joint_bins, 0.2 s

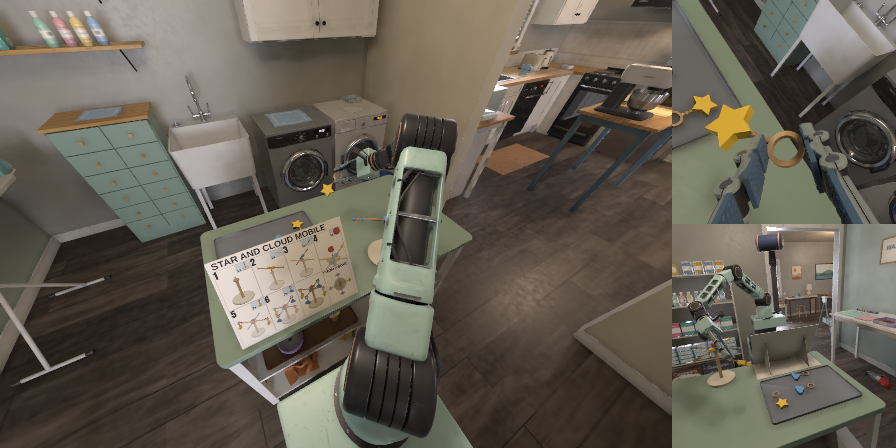R joints 42 52 5 72 64 53 19, 706 -280 1090, 72 39 -58, 69 -32 65, 35. Torso joints 449. Base. Head -27 44. Camera -7 98 1589, 64 -33 -70, -45 -89 0

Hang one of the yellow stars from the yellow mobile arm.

149 127 135 134 132 127 64 40 128 128 128 128 128 128
